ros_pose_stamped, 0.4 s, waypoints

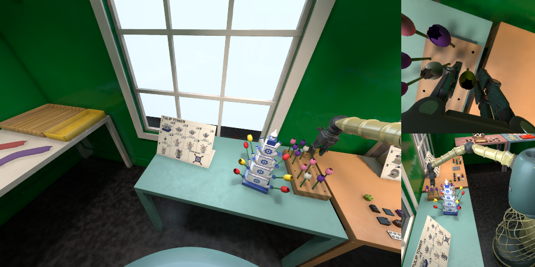R 964 -525 145, 11 1 -99, 4 -100 0, 37. Base. Camera 134 22 792, 76 21 -61, 27 -96 0
pose: {position: {x: 0.9644, y: -0.5247, z: 0.1454}, orientation: {x: -0.998, y: -0.018, z: -0.057, w: 0.003}}
gripper: {position: 0.0374}
base: {forward: 0.0000, left: 0.0000, turn_left: 0.000}

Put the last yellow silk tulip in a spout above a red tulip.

pose: {position: {x: 0.9645, y: -0.5243, z: 0.1564}, orientation: {x: -0.998, y: -0.018, z: -0.057, w: 0.003}}
gripper: {position: 0.0247}
